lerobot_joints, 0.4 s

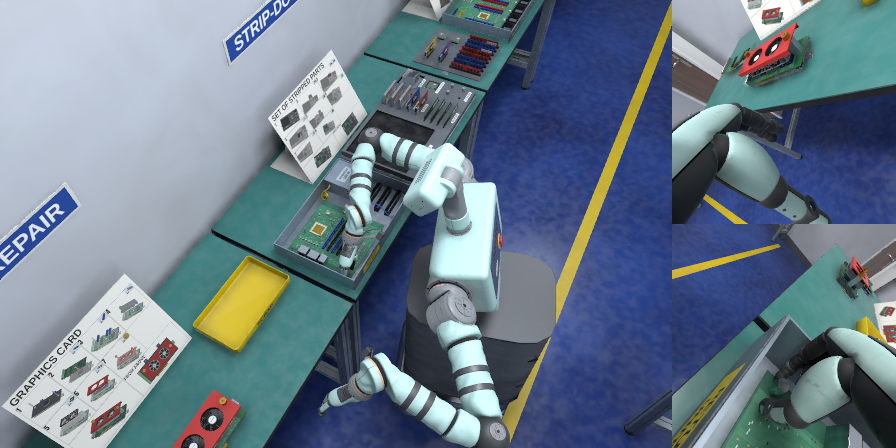R joints 97 46 -79 124 83 -60 50, 400 43 25, -1 -1 -100, 30 95 -1, 12, tips 12 22 104, 13 56 105, 5 38 59. L joints -43 68 72 138 100 -96 78, 318 489 113, 0 0 -100, -87 -50 0, 81, tips 13 10 103, 18 -89 104, 3 -90 105. Torso joints 143. Base. Camera 143 913 1511, 19 -57 -80, -97 -23 -6
{"right_j1.pos": 96.6, "right_j2.pos": 46.1, "right_j3.pos": -78.7, "right_j4.pos": 123.9, "right_j5.pos": 83.0, "right_j6.pos": -60.2, "right_j7.pos": 50.0, "right_grip.pos": 15, "right_thumb_x.pos": 12.3, "right_thumb_y.pos": 22.1, "right_thumb_z.pos": 104.2, "right_index_x.pos": 12.6, "right_index_y.pos": 56.4, "right_index_z.pos": 105.2, "right_middle_x.pos": 5.3, "right_middle_y.pos": 37.8, "right_middle_z.pos": 59.1, "left_j1.pos": -43.5, "left_j2.pos": 68.2, "left_j3.pos": 72.0, "left_j4.pos": 137.8, "left_j5.pos": 99.9, "left_j6.pos": -95.9, "left_j7.pos": 77.8, "left_grip.pos": 100, "left_thumb_x.pos": 12.7, "left_thumb_y.pos": 10.3, "left_thumb_z.pos": 103.3, "left_index_x.pos": 17.8, "left_index_y.pos": -89.1, "left_index_z.pos": 104.3, "left_middle_x.pos": 3.4, "left_middle_y.pos": -89.5, "left_middle_z.pos": 105.2, "t1.pos": 143.2, "forward.pos": 0.0, "left.pos": 0.0, "turn_left.pos": 0.0}

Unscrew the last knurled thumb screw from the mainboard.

{"right_j1.pos": 105.0, "right_j2.pos": 36.2, "right_j3.pos": -84.7, "right_j4.pos": 129.0, "right_j5.pos": 78.2, "right_j6.pos": -95.9, "right_j7.pos": 124.7, "right_grip.pos": 16, "right_thumb_x.pos": 12.2, "right_thumb_y.pos": 21.8, "right_thumb_z.pos": 104.0, "right_index_x.pos": 12.5, "right_index_y.pos": 56.2, "right_index_z.pos": 105.1, "right_middle_x.pos": 5.6, "right_middle_y.pos": 37.7, "right_middle_z.pos": 60.7, "left_j1.pos": -43.5, "left_j2.pos": 68.1, "left_j3.pos": 72.0, "left_j4.pos": 137.8, "left_j5.pos": 99.8, "left_j6.pos": -95.9, "left_j7.pos": 77.7, "left_grip.pos": 100, "left_thumb_x.pos": 12.7, "left_thumb_y.pos": 10.3, "left_thumb_z.pos": 103.3, "left_index_x.pos": 17.8, "left_index_y.pos": -89.1, "left_index_z.pos": 104.3, "left_middle_x.pos": 3.4, "left_middle_y.pos": -89.5, "left_middle_z.pos": 105.2, "t1.pos": 143.2, "forward.pos": 0.0, "left.pos": -0.1, "turn_left.pos": 0.0}
